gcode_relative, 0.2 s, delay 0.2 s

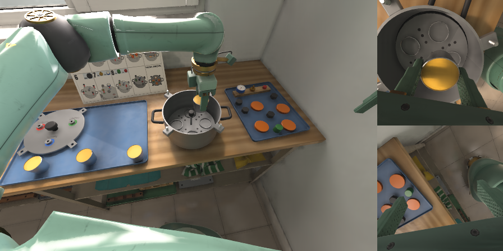R 419 -400 1029, 0 1 -100, -100 -1 0, 110. L 527 19 951, 0 0 -100, -95 -32 0, 52. Base. Head 8 54. Camera 158 10 1315, 58 8 -81, 14 -99 0

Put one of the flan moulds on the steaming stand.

T2 G91 G1 X3.5 Y-5.0 Z-29.9 A0.1 B-0.2 C-2.0 S42.4
